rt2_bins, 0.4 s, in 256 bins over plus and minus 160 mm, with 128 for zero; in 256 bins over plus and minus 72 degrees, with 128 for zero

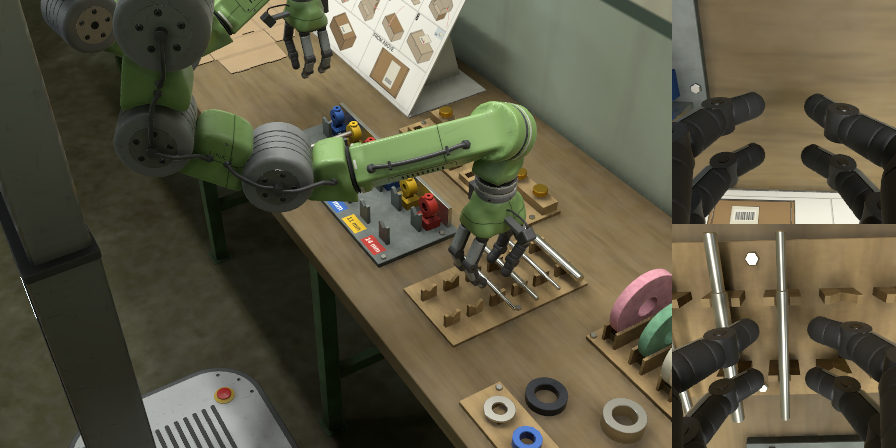R 458 -377 57, -1 0 -100, -100 0 1, 29, tips 18 -22 146, 18 22 146, -18 22 147, -18 -22 147. L 474 249 99, 0 -1 -100, -1 100 -1, 24, tips 18 20 147, 18 -20 147, -18 -20 147, -18 20 146. Base. Camera -182 -1154 1001, 34 68 -65, 88 -48 -4

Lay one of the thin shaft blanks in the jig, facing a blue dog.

0 128 128 113 128 128 128 223 128 132 128 128 124 128 128 123 128 128 132 128 128 128 128 128 128 128 207 128 128 128 128 128 128 128 128 128 128 128 128 128 128 128
